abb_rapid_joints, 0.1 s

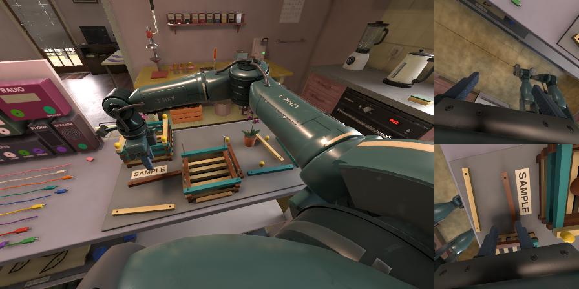R joints 97 13 -101 82 -82 82 -8, 487 -15 140, -1 0 -100, 97 -26 -1, 36. L joints 138 92 -127 132 -83 99 -139, 297 358 190, -1 0 -100, -1 -100 0, 110. Torso joints 429. Base. Head -31 43. Camera 100 -43 512, 62 -38 -68, -52 -85 0
T_ROB_R: MoveAbsJ [96.9,13.4,-100.7,81.6,-81.5,82.2,-8.2], vmax, fine, tool0;
T_ROB_R: g_MoveTo 35.8;
T_ROB_L: MoveAbsJ [137.5,91.5,-126.9,132.3,-83.5,99.0,-138.6], vmax, fine, tool0;
T_ROB_L: g_MoveTo 110.0;
Set_torso [428.7];
Set_base [0.0,0.0,0.0];
Set_head [-31.4,43.0];

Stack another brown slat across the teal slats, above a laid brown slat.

T_ROB_R: MoveAbsJ [92.8,8.0,-102.1,72.7,-83.8,79.5,-11.6], vmax, fine, tool0;
T_ROB_L: MoveAbsJ [137.5,91.5,-126.9,132.3,-83.4,98.9,-138.6], vmax, fine, tool0;
Set_head [-31.5,43.0];
